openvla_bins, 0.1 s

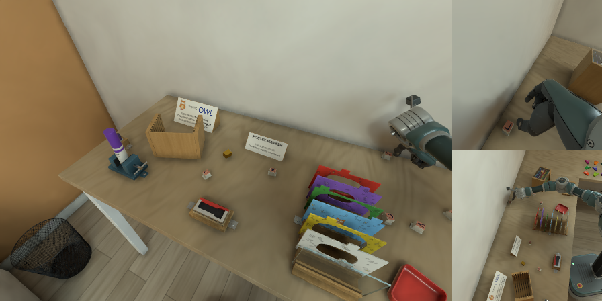R 617 18 668, 16 38 91, 93 25 -27, 24, tips 15 19 124, 15 74 126, 6 44 75, -10 40 66, -22 39 60. Base. Camera 1334, 0 -71 -70

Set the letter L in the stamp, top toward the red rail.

122 123 133 135 136 131 65 128 128 128 128 128 128 128 128 128 128 128 128 128 128 128 128 128 128
